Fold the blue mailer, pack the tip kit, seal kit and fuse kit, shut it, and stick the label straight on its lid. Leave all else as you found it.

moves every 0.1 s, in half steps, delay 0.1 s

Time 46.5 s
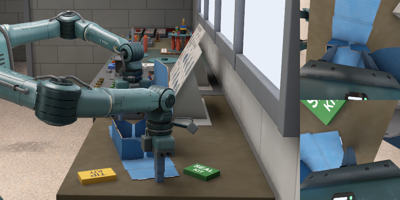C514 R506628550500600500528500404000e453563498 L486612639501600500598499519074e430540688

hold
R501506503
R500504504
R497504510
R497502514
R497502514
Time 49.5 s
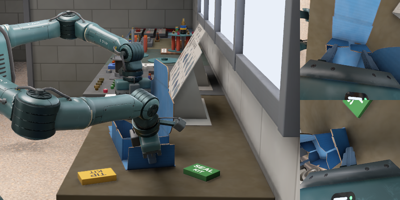C514 R502623568511585551518549414000e444567486 L486612639501600500598499519074e430540688

R501514503497498501500
R501500507497498501500
R501490512497500501510
R500480513500500500507
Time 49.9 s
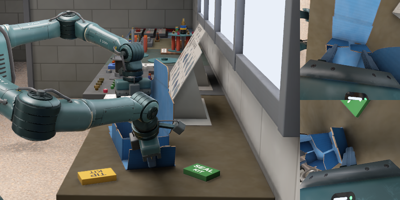C514 R502623569511586549518547414000e445567487 L486612639501600500598499519074e430540688

R500474518501500498512
R499474520502502496500
R497474523501504494517
R497474528504506488500
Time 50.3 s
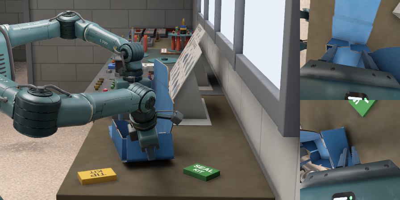C514 R501617572515585550518547414021e445565487 L486612639501600500598499519074e430540688

R496476531504508484515
R496482531503512481500
R496488531504512479508
R498494526504510484500
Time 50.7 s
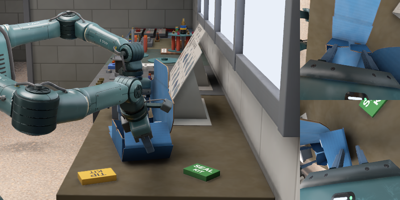C514 R499611578530581551518547414040e444564486 L486612639501600500598499519074e430540688

R500498518503506490500
R502502510501502494500
hold
hold
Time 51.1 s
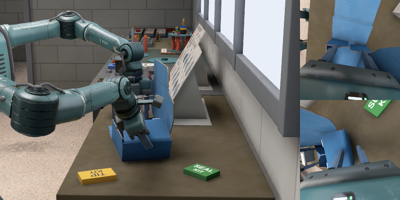C514 R499610580537578551519548414040e444565485 L486612639501600500598499519074e430540688

R501504507500500500500
R499502515501502498505
R497500528503504495500
R497500537503506490500e513504515
